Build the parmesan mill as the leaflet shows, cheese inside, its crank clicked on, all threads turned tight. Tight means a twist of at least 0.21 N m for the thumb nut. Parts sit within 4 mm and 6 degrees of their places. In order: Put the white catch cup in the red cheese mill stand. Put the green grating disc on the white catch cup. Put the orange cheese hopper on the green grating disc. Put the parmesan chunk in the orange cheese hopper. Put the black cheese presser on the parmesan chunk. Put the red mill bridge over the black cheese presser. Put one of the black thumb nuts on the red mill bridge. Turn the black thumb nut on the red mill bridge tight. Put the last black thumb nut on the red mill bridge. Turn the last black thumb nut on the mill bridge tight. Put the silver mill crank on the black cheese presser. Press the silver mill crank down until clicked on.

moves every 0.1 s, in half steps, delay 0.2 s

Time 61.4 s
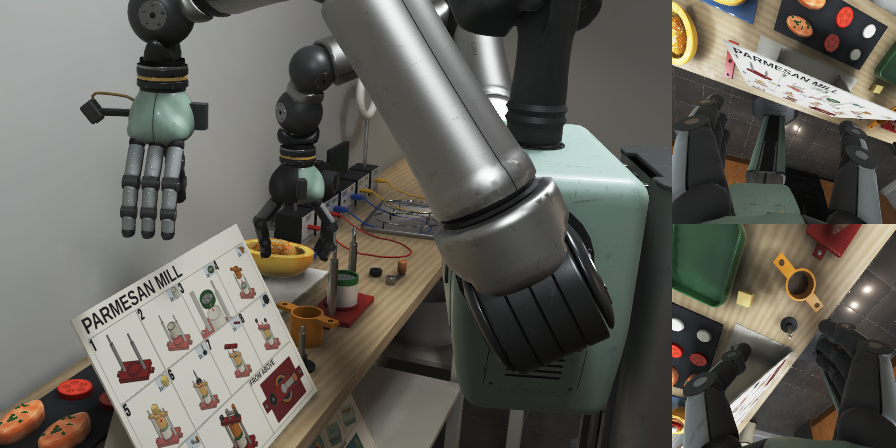C518 R486621604501600498598500520077t500452645i523547647m500546647r477546646e554521618 L448577510500600500507500600126t500576645i523426647m500426647r477426647e499498446

hold
hold
hold
R505508504500492500500
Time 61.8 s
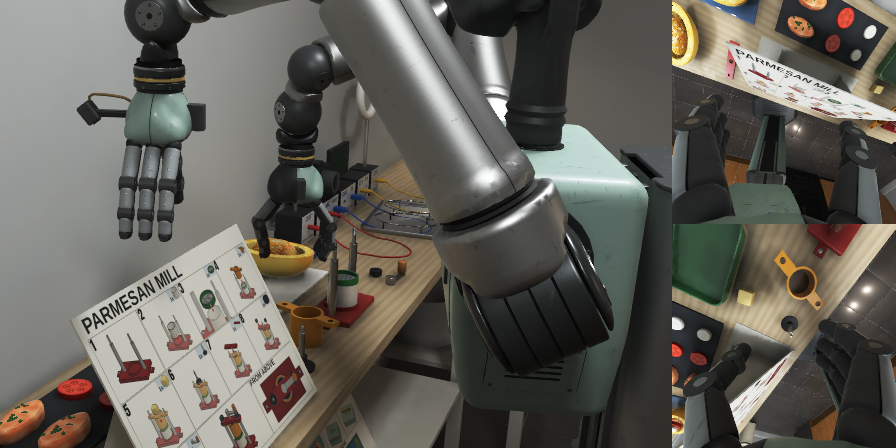C518 R486621603501600499598500520077t500452645i523547647m500546647r477546646e554521618 L447577509500600501507499600126t500576645i523426647m500426647r477426647e499498445

R507520510500484500500 L502498496
R509532518502474501500
R512540526501468503500
R514544526501464503500
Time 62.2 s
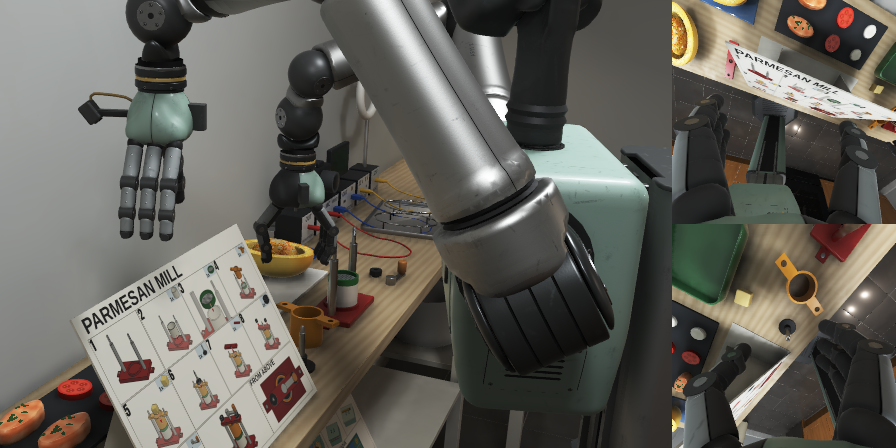C518 R487625605501600498596500529077t500452645i523547647m500546647r477546646e554522618 L447577509500600501507499600126t500576645i523426647m500426647r477426647e499498446

R514546526502464501500
R514546526502464501500
R512546527502464501500
R512544527502464501500
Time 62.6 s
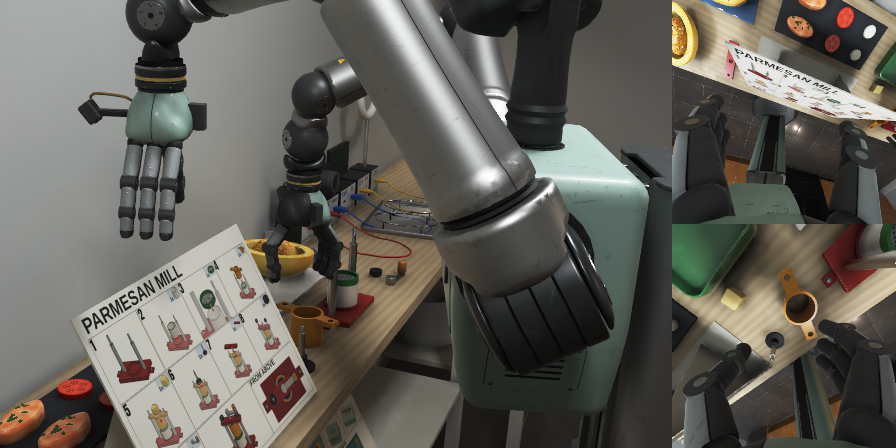C518 R489635611500600499585500553077t500452645i523547647m500546647r477546646e554526621 L447577509500600501507499600126t500576645i523426647m500426647r477426647e499498446

R513544524502466501500
R510534520501472503500
R508524515501480503500
R506512505500490500500
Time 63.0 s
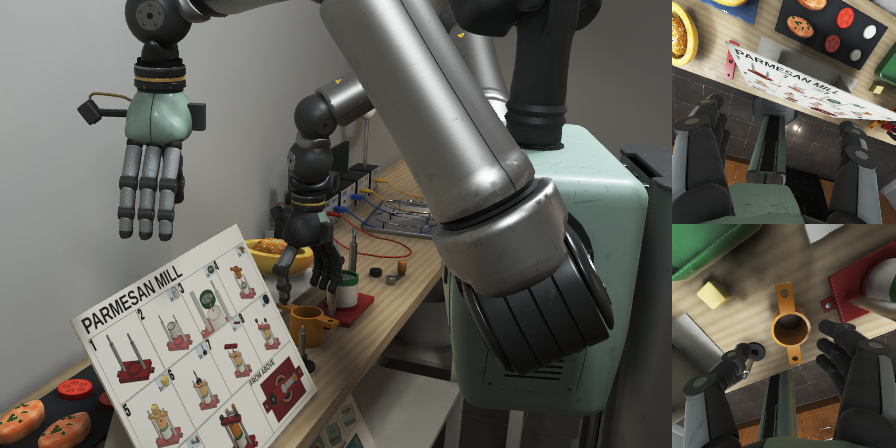C518 R491645617500600500568500574077t500452645i523547647m500546647r477546646e553530623 L447577509500600501507499600126t500576645i523426647m500426647r477426647e499498446

hold
hold
R501496498502500501500
hold
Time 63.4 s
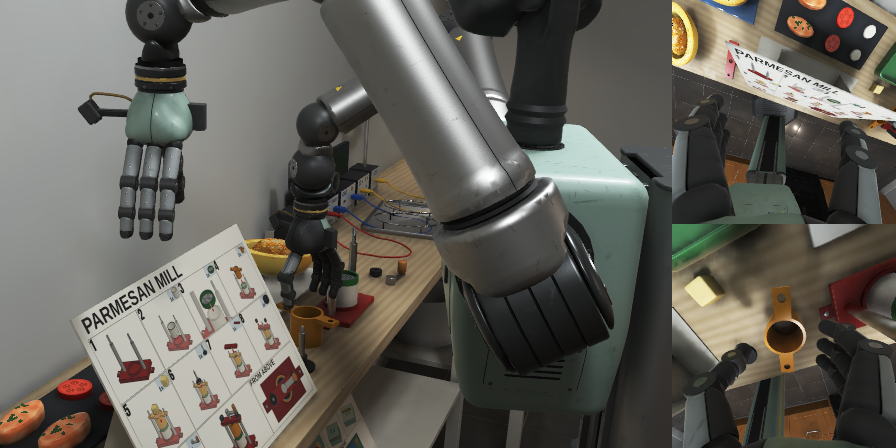C518 R492648619500600499562501578077t500452645i523547647m500546647r477546646e553531624 L447577509500600501507499600126t500576645i523426647m500426647r477426647e499498445

hold
R505512498501500498500
R508528497503500499500
R506538496503500499500
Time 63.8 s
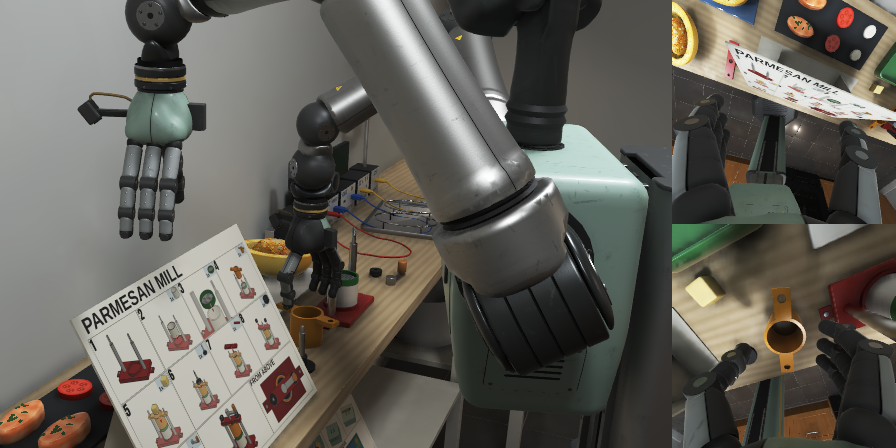C518 R492648619500600500562500578077t500452645i523547647m500546647r477546646e553531624 L447577509500600501507499600126t500576645i523426647m500426647r477426647e499498446

R504538497
R504532497
R504522497
R504510497
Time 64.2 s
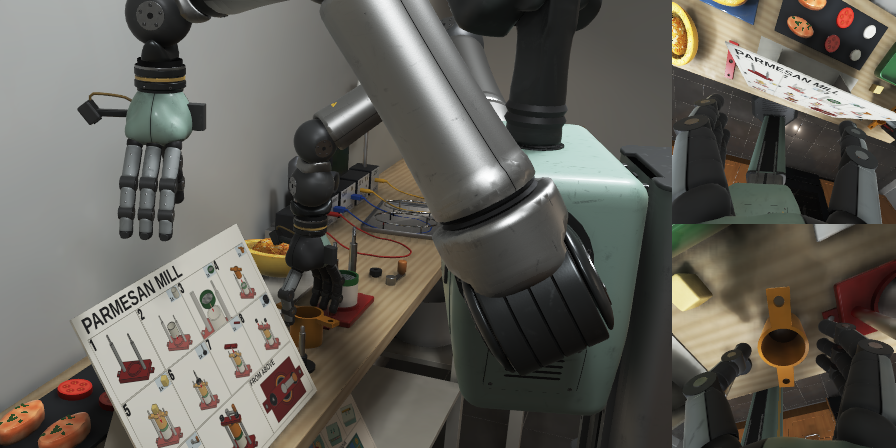C518 R493656619501600501562498578077t500452645i523547647m500546647r477546646e550537626 L447577509500600501507499600126t500576645i523426647m500426647r477426647e499498446

hold
hold
hold
Rt500502500i500498500m500499500r500498500
R501498498500502500500t500506500i500495500m500495500r500494500
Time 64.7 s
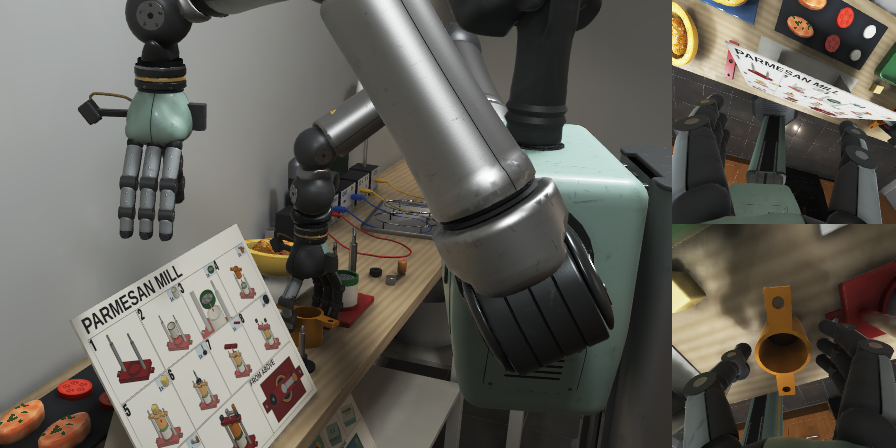C518 R493659619501600501562498578077t500452645i523547647m500546647r477546646e549539627 L447577509500600501507499600126t500576645i523426647m500426647r477426647e499498445

Rt500509500i500491500m500492500r500491500
Rt500511500i500489500m500490500r500489500
Rt500511500i500489500m500489500r500489500
Rt500511500i500489500m500488500r500490500
Rt500504500i500499500m500498500r500499500
